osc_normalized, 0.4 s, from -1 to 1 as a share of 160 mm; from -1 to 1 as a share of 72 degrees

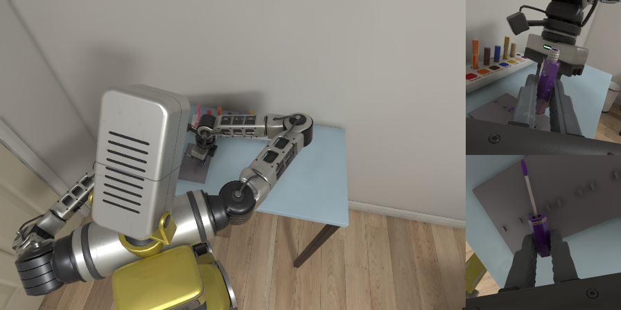R 365 -214 56, 2 14 -99, 71 -70 -9, 17. L 385 -93 149, -2 -100 0, -100 2 1, 15. Base. Camera -216 -89 999, 50 -22 -84, -35 -94 3

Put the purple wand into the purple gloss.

[0.044, -0.011, 0.407, 0.298, 0.116, -0.479, 1.00, -0.004, -0.003, 0.000, 0.005, -0.004, 0.000, 1.00, 0.000, 0.000, 0.000]
